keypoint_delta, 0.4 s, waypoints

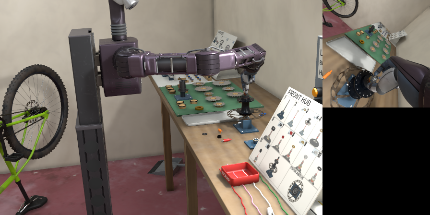R 333 495 1729, 0 100 0, -9 0 100, 14, tips 15 21 105, 13 58 106, 6 38 54, -8 34 49, -18 33 44. Base. Camera 673, -2 30 95, 100 6 0

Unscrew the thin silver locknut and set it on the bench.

R501500501486500495514501501t498499500i500500500m500499508r500500505l501499504 B500500500
